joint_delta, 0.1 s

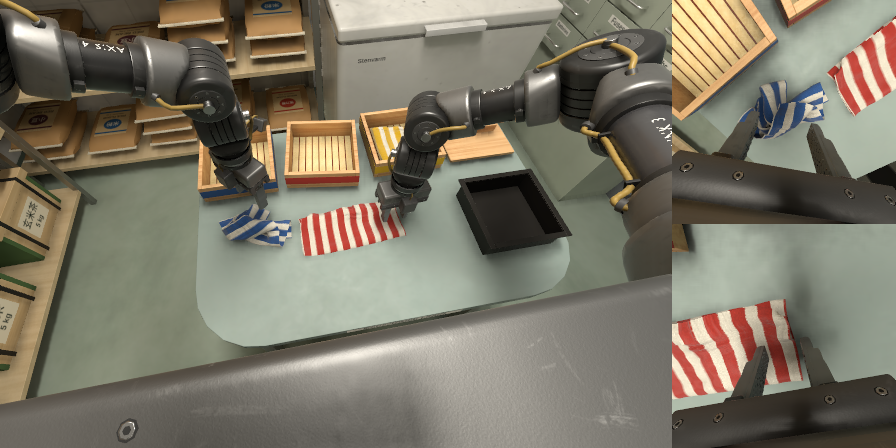R joints 80 30 -115 97 -60 -11 151, 482 -228 18, 0 3 -100, 7 -100 -3, 40. L joints 98 8 -122 90 -59 7 122, 531 100 122, 0 0 -100, -77 -64 0, 59. Torso joints 803. Camera 115 -12 681, 48 -9 -87, -18 -98 0

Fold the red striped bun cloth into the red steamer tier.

R496499499495503499497500
